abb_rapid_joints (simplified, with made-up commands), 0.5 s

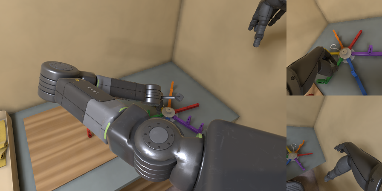R joints 126 9 -82 84 -92 98 -105, 435 44 506, -1 0 -100, 100 0 -1, 96, tips 15 -12 123, 21 106 124, 4 106 125, -13 107 122, -28 104 102. L joints 93 74 -121 128 32 -54 92, 392 294 101, 2 -13 -99, -98 -21 1, 0, tips 16 -36 123, 17 -52 124, 6 -43 73, -10 -40 65, -22 -39 58. Torso joints 388. Base. Camera -176 200 741, 69 21 -69, 33 -94 4
T_ROB_R: MoveAbsJ [125.6,9.1,-82.1,83.9,-92.0,97.7,-105.5], v10, fine, tool0;
T_ROB_R: g_MoveTo 96.0;
T_ROB_R: Set_thumb [14.9,-12.0,123.1];
T_ROB_R: Set_index [21.1,105.6,124.2];
T_ROB_R: Set_middle [3.9,106.3,125.3];
T_ROB_R: Set_ring [-12.5,106.7,121.6];
T_ROB_R: Set_little [-28.2,104.4,102.2];
T_ROB_L: MoveAbsJ [93.1,74.3,-121.2,128.2,32.0,-54.0,92.3], v10, fine, tool0;
T_ROB_L: g_MoveTo 0.0;
T_ROB_L: Set_thumb [15.5,-36.0,123.5];
T_ROB_L: Set_index [16.7,-52.2,123.9];
T_ROB_L: Set_middle [6.3,-43.2,72.7];
T_ROB_L: Set_ring [-10.0,-40.2,64.7];
T_ROB_L: Set_little [-21.5,-39.3,58.4];
Set_torso [388.0];
Set_base [0.0,0.0,0.0];

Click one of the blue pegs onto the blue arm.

T_ROB_R: MoveAbsJ [125.5,9.2,-82.1,84.0,-92.0,97.7,-105.5], v10, fine, tool0;
T_ROB_L: MoveAbsJ [94.5,78.2,-121.3,126.5,33.8,-56.6,82.3], v150, fine, tool0;
T_ROB_L: Set_thumb [14.4,-41.6,124.0];
T_ROB_L: Set_index [16.8,-50.4,125.5];
T_ROB_L: Set_middle [6.3,-43.2,74.7];
T_ROB_L: Set_ring [-10.0,-40.2,65.7];
T_ROB_L: Set_little [-21.5,-39.3,59.4];
